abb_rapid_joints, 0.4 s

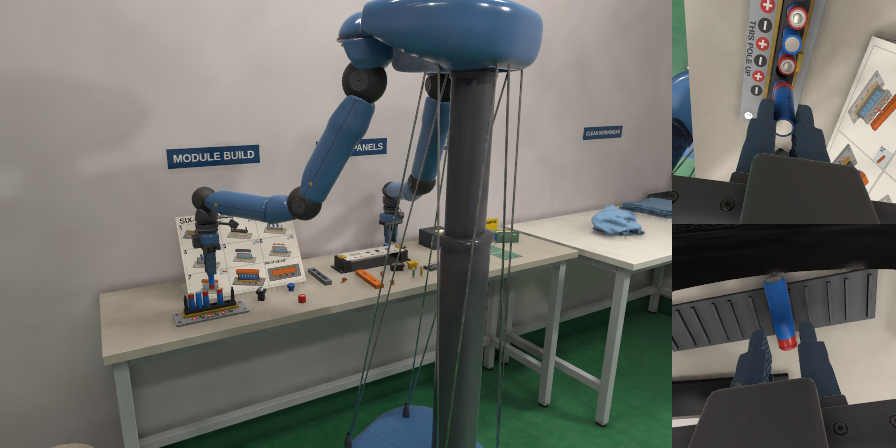R joints 37 17 64 0 -81 -18, 443 -484 49, 0 0 -100, -31 -95 0, 25. L joints 22 22 74 0 -96 45, 535 399 145, 0 0 -100, 92 -40 0, 17. Torso joints 831. Base. Camera -651 1222 645, 62 -75 -25, -77 -63 -1
T_ROB_R: MoveAbsJ [36.6,17.3,63.7,0.0,-80.8,-18.2], vmax, fine, tool0;
T_ROB_R: g_MoveTo 25.0;
T_ROB_L: MoveAbsJ [21.9,22.2,73.6,0.0,-95.8,44.6], vmax, fine, tool0;
T_ROB_L: g_MoveTo 17.0;
Set_torso [830.7];
Set_base [0.0,0.0,0.0];

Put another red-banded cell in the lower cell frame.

T_ROB_R: MoveAbsJ [36.6,17.4,63.3,0.1,-80.5,-18.2], vmax, fine, tool0;
T_ROB_L: MoveAbsJ [22.0,22.1,73.7,0.1,-95.9,44.5], vmax, fine, tool0;
T_ROB_L: g_MoveTo 13.2;
